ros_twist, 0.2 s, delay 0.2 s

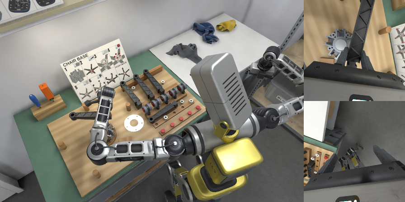R 300 -380 257, 0 0 -100, -57 -82 0, 110. L 413 496 176, 10 34 -93, 98 -21 3, 37. Base. Camera -231 401 1124, 55 -18 -81, -31 -95 -1

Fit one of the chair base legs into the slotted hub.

right_twist: {linear: {x: 0.000, y: 0.000, z: 0.000}, angular: {x: 0.00, y: 0.00, z: 0.00}}
right_gripper: {position: 0.110}
left_twist: {linear: {x: -0.075, y: 0.173, z: -0.050}, angular: {x: 0.08, y: -0.02, z: 0.36}}
left_gripper: {position: 0.000}
cmd_vel: {linear: {x: 0.000, y: 0.000}, angular: {z: 0.00}}
